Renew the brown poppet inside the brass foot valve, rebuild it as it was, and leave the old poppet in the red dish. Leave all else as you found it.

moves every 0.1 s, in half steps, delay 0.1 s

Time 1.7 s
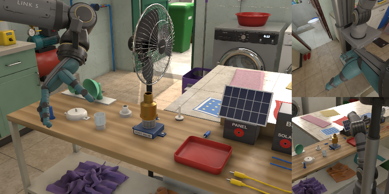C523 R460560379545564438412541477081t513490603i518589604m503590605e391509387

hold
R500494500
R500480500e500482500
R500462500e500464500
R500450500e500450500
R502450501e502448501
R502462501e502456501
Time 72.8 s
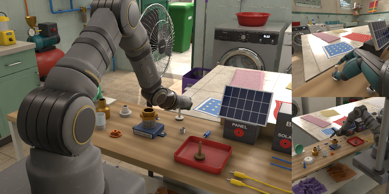C523 R529610486496569572600500505016t513519604i513559606m505536562e484518407

hold
hold
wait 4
Rt500503500i500495499
R501498498t500505500i500493500
Rt500505500i500494500
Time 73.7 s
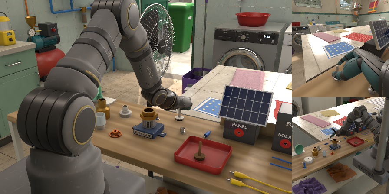C523 R529611487496569572600500505012t513521604i513556605m505536562e484518407

Rt500505500i500495500
R501500498t500504500i500493500
Rt500504500i501494500
Rt500504500i501493500
Rt500505500i501493499
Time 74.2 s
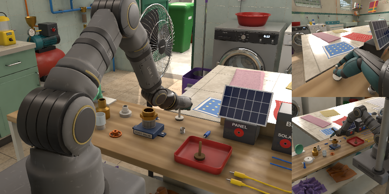C523 R529611486496569572600500505001t513528605i514547606m505536562e484518407

Rt500505500
Rt500503499
Rt500507497i501492497m500500498
Rm500500497
R500498500t501509497i502491497
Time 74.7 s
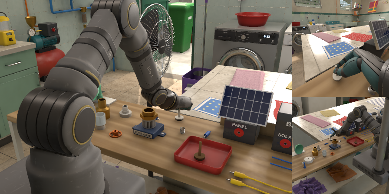C523 R529611486496569572600500505000t512529604i514544606m505536561e484518407

R500490500m500500497
R501476498
R498452496
R492430490502502501500t501508498m500500497
R477410474500504500500
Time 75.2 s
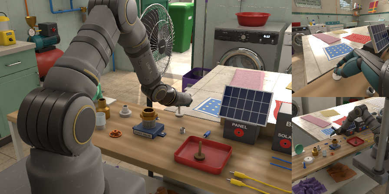C523 R529604486496569572600500505000t513529604i515544606m505536557e482513404

R460400455500508500500
R439410438500512500500
R423430422500516500500t502508498m500501499
R412460409500518500500
R409484403500518500500
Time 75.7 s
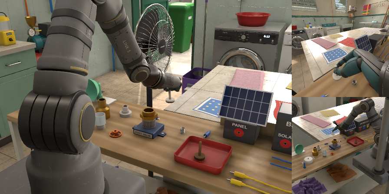C523 R515586472503569573600500496000t513529605i515544606m505537555e469497389

R413500408500518500500
R422506416500516500500
R440506436499512502500
R460506455499508502500
R480504476
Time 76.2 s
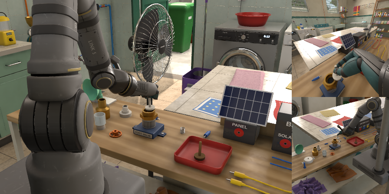C523 R500586455510569572599500486000t513529605i515544606m505537554e463492379

R492504490498502499500
hold
hold
hold
R502498501
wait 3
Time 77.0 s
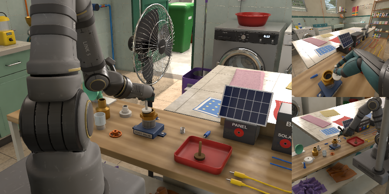C523 R499587454511569571599500485000t513529605i515544606m505537554e463492378

R506500519500500503500
R510500538501500506500
R514502554500500507500
R515506552500500507500
R509512536
R505516518
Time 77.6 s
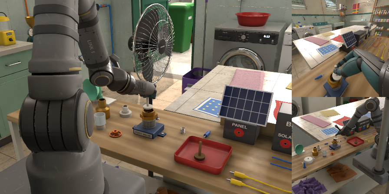C523 R501587463508569571599504485000t513529605i515544606m505537554e464494384

R502518504
R503518500
R501520498t502509497i500492497
R501520498
R500516500
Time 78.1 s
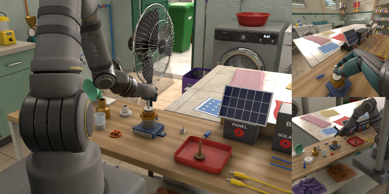C523 R501592464508569572599504485000t513529605i514545606m505537554e464496388

hold
hold
hold
R503500500499504502500t501506498i501494498
R503500500499506502500t500502499i500498499
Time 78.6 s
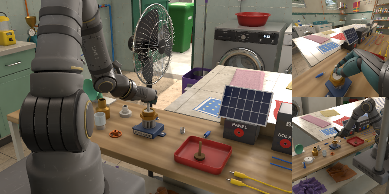C523 R501593464508569572599504485000t514530604i514545606m505537554e464497389

R500500500500502500500t500499500i500501500
R500500500500498500500t500499500i500501500
R500500500500498500500t500498500i500502500
R502496497500502500500t500498500i499502500
R501484488500500500500t500495500i499507500m500500501
